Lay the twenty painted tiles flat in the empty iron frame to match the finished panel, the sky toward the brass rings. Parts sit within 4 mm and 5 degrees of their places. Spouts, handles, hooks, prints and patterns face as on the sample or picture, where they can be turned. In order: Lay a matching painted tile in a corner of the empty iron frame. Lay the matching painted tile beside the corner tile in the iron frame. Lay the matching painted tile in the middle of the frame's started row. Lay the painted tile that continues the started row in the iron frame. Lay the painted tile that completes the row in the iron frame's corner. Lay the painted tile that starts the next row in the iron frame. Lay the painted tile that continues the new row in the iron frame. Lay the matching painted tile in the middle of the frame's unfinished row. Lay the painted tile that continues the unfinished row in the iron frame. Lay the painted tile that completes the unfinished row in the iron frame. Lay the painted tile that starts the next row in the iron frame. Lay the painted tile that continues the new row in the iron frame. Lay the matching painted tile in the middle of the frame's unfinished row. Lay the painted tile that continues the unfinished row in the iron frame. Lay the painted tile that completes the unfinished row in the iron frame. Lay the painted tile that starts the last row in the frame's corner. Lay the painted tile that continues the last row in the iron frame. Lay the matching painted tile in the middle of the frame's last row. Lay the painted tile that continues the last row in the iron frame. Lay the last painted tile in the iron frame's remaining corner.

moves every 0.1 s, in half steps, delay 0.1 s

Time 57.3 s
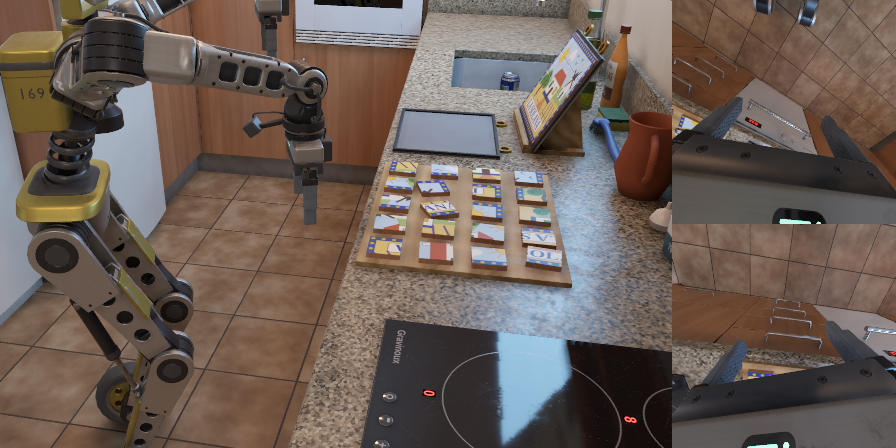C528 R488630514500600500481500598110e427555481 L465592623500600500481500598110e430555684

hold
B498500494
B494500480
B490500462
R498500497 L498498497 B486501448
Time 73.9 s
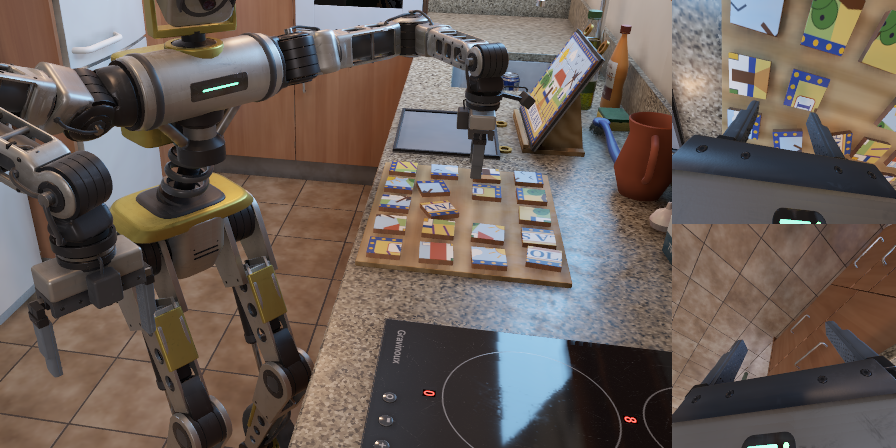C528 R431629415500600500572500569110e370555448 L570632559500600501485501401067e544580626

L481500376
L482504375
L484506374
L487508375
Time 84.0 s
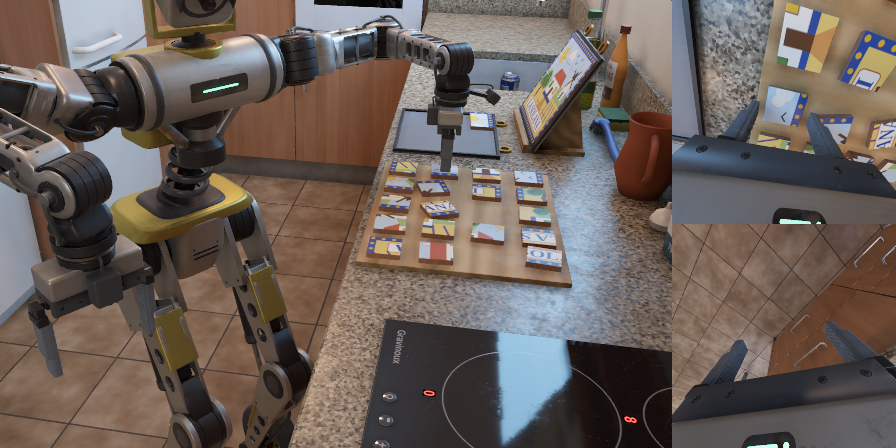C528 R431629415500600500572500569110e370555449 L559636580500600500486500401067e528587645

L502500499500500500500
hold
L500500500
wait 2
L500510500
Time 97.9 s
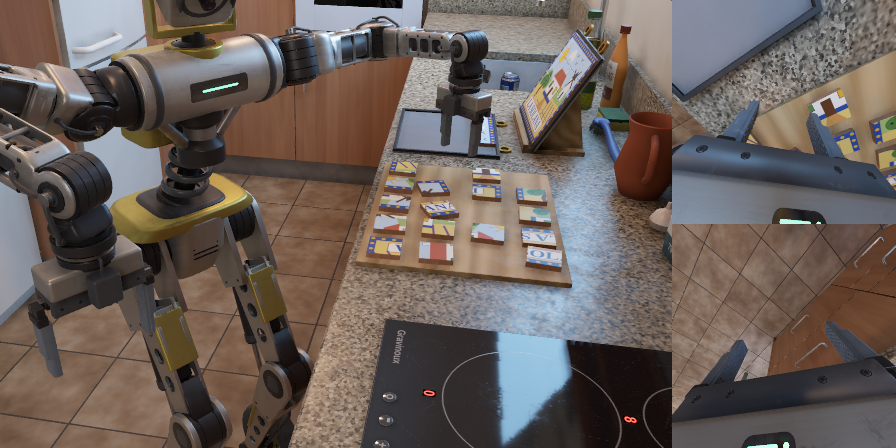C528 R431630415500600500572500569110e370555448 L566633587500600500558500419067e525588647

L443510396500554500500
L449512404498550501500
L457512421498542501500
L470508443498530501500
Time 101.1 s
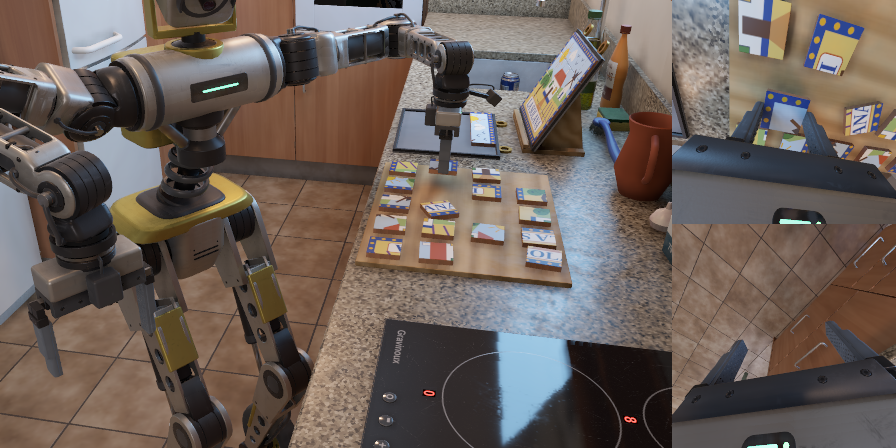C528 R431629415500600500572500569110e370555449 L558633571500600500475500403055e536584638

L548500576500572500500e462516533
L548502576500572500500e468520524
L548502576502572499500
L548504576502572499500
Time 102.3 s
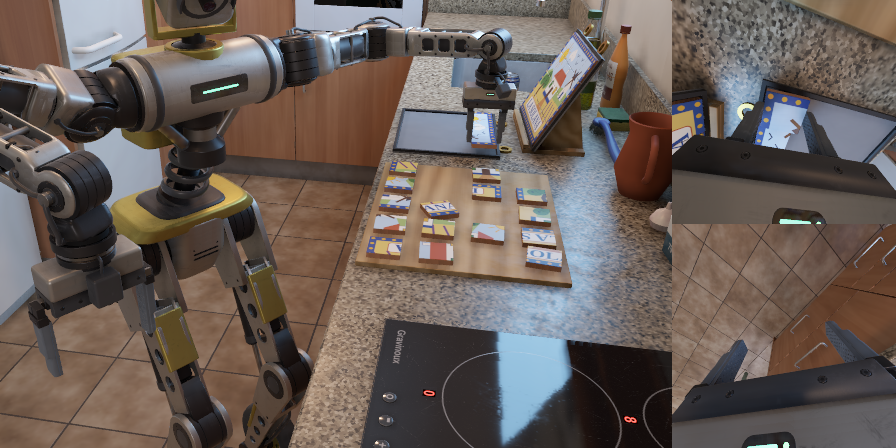C528 R431629415500600500572500569110e370556449 L586637616501600500401501513055e522589649

L502500503500504500500
hold
hold
L499500498
hold
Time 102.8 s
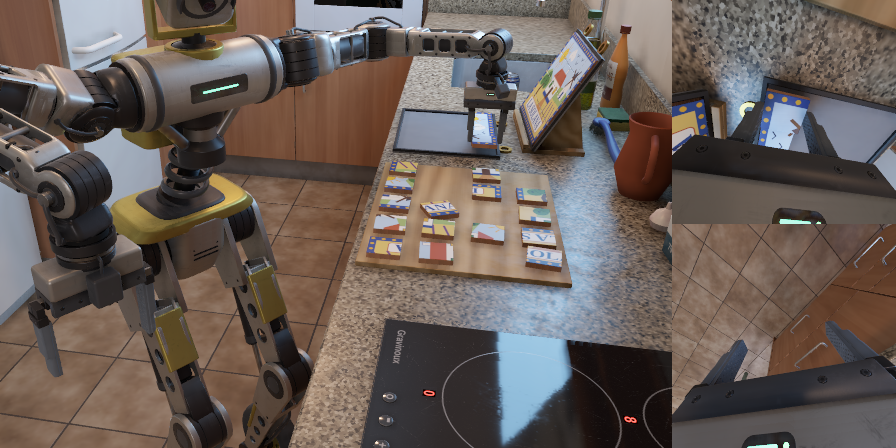C528 R431629415500600500572500569110e370556449 L587637616501600500401501516055e522589649

hold
hold
L500506500
L499512498497500499500
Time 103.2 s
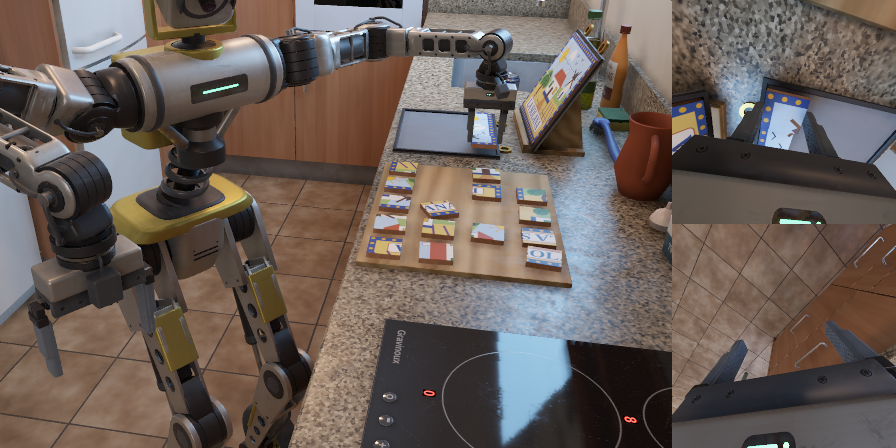C528 R431629415500600500572500569110e370556449 L587638616501600500401501516055e522589649

L499516498
L500516500
L501512502
L501506502
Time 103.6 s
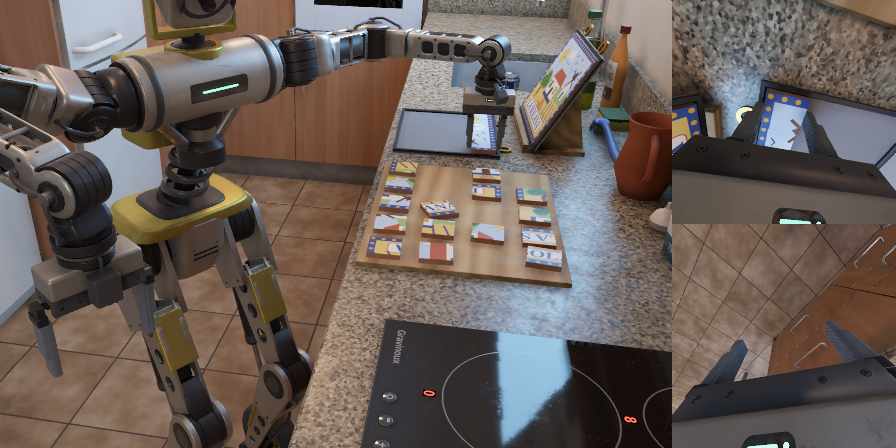C528 R431629415500600500572500569110e370556449 L587641616501600499401501516055e522589649

hold
L500500500
hold
L500500500
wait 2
L500500500500500500512
hold
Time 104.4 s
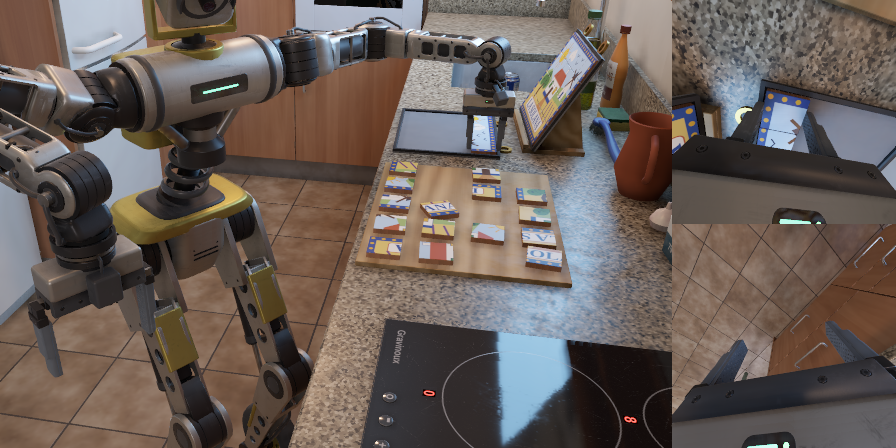C528 R431629415500600500572500569110e370556449 L587642616501600499401501516055e522589649

hold
hold
L500490500
L500472500
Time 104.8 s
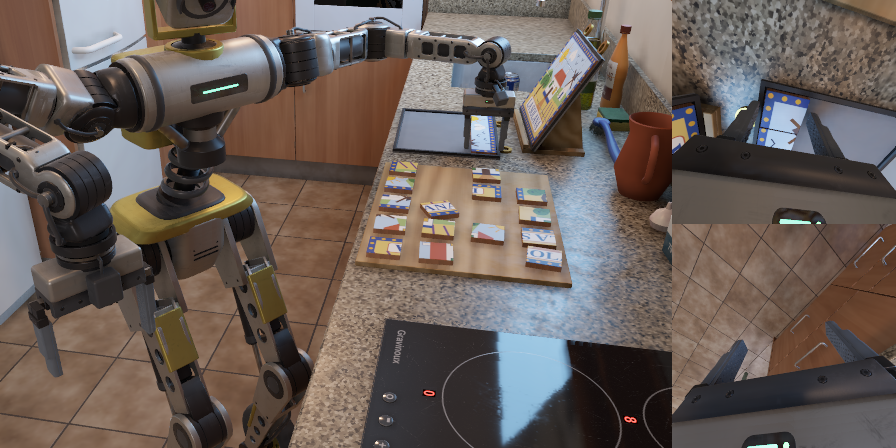C528 R431629415500600500572500569110e370556449 L587641616501600499401501516067e522589649

L491464489500508500500
L474468472500522500500
L453474450501542502500e491510504
L428480428501562502500
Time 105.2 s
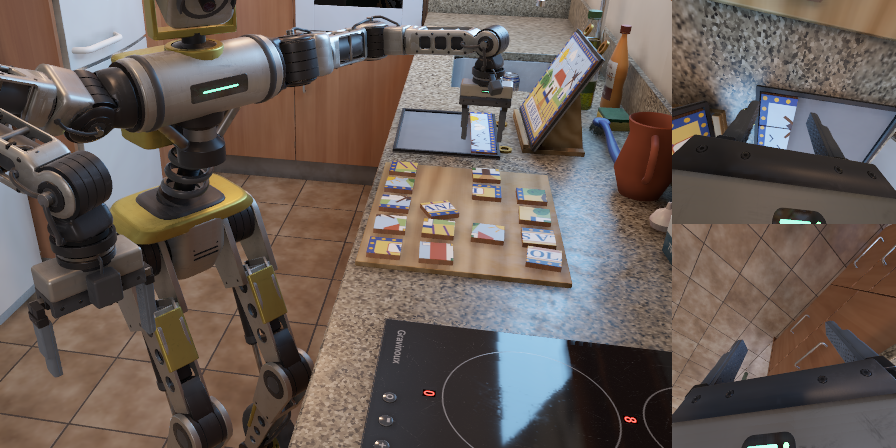C528 R431629415500600500572500569110e370556449 L583634612501600499404501528067e521588650

L415490412500574500500
L408498408501580502500
L407502406501582502500e513498494
L407508406501582502500e528494481
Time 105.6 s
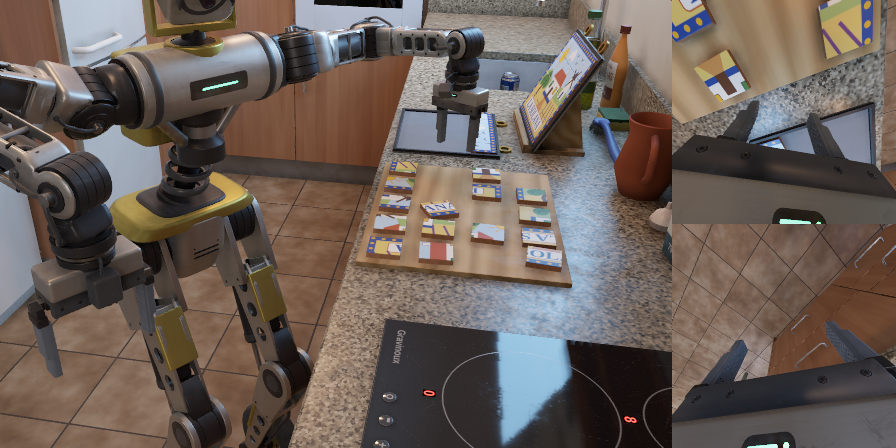C528 R431630415500600500572500569110e370555448 L564632593501600500435501576067e520589650

L408510405499580503500e538490475
L408510405499580503500
L415512412498574501500
L427514426498562501500
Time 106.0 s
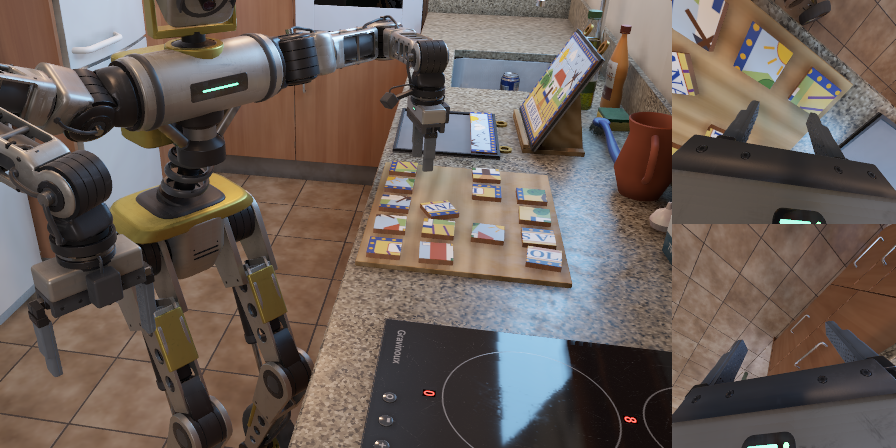C528 R431629415500600500572500569110e370555449 L544634572501600500490500600067e529587644

L448510446499546503500
L470508469501526502500
L487504487498510501500
L497502495498502501500
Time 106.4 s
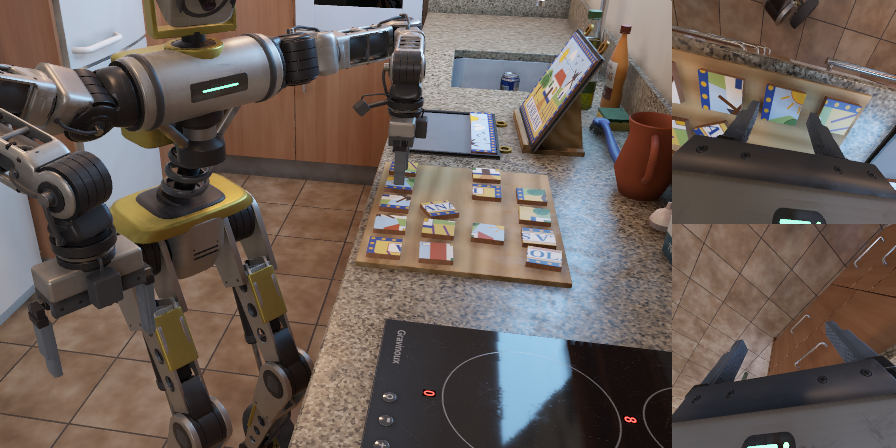C528 R431630415500600500572500569110e370555449 L534636563500600501519499598067e538583635

hold
L500500500
hold
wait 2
L500510500
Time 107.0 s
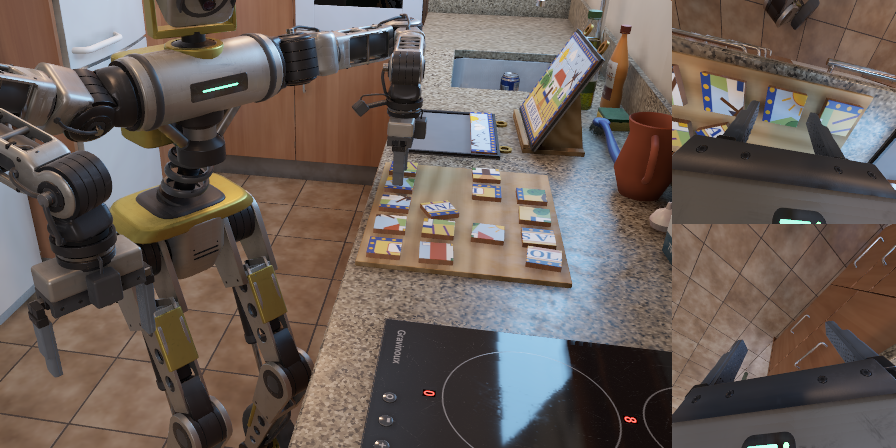C528 R431629415500600500572500569110e370555448 L534636562500600500519500598067e538583634

L500520500500502500500
L500520500
L502514499
L502508499
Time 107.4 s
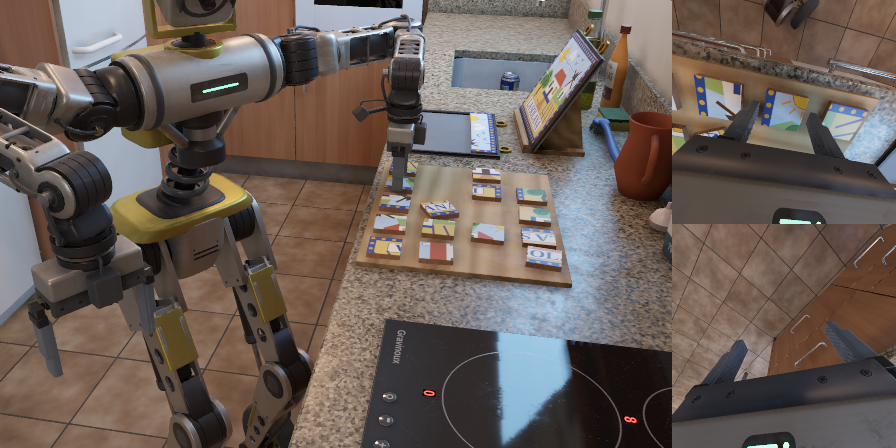C528 R431629415500600500572500569110e370555448 L534639562500600500520500598067e538584634

hold
hold
hold
L500500500500500500481
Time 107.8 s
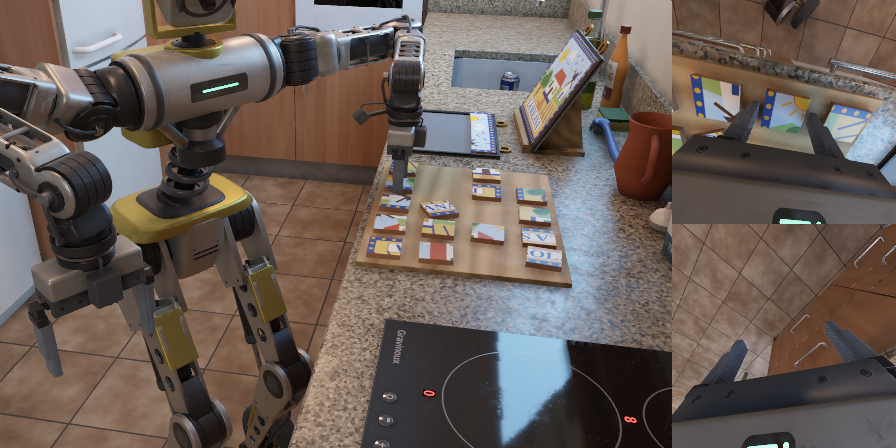C528 R431629415500600500572500569110e370555448 L534640562500600500520500598067e538584634

hold
hold
hold
L500492500
L500478500500500500504
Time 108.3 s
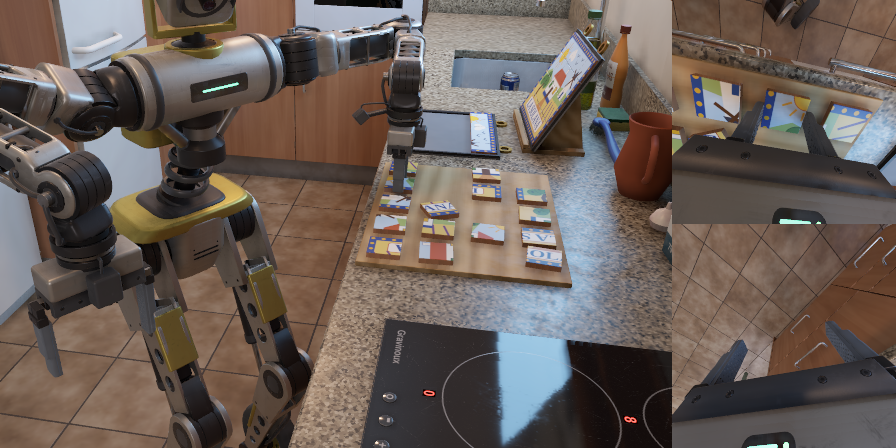C528 R431629415500600500572500569110e370555448 L534640562500600500520500598055e538584634

L501470504500496500500
L503472512500490500500
L513480530500476500500
L525486556500456500500
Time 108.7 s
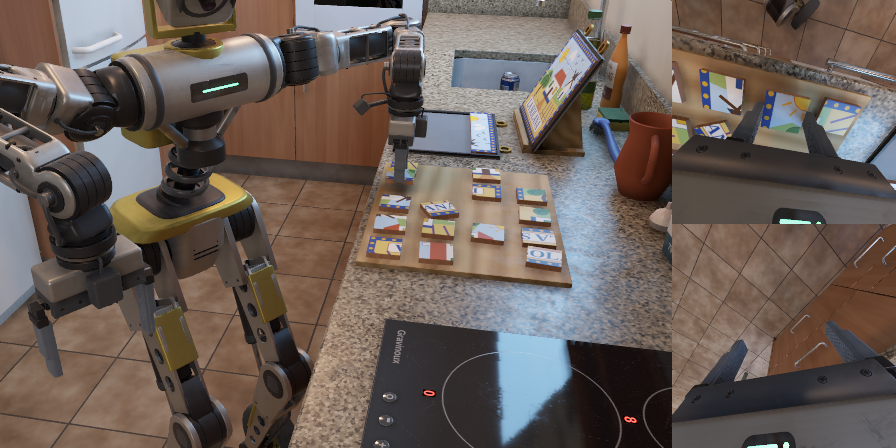C528 R431630415500600500572500569110e370555448 L534635564500600500517500599055e537584636

L532490577500438500500e429524563
L537494588500428500500e422532559
L539498592500424500500e418532554
L538500594502424499500e422524545
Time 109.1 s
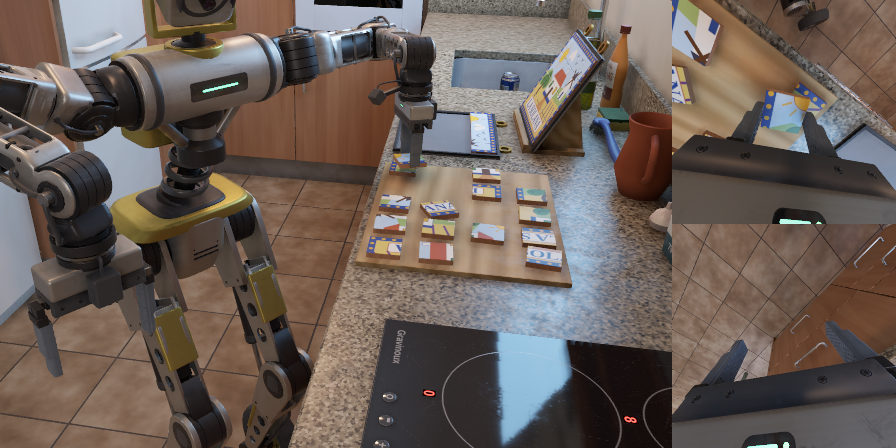C528 R431629415500600500572500569110e370555448 L541633579500600499473501596055e523589648

L538502594503424501500e429506537
L540500593500424500500e437492527
L540500593502424499500e445482522
L540500593502424499500e455484515
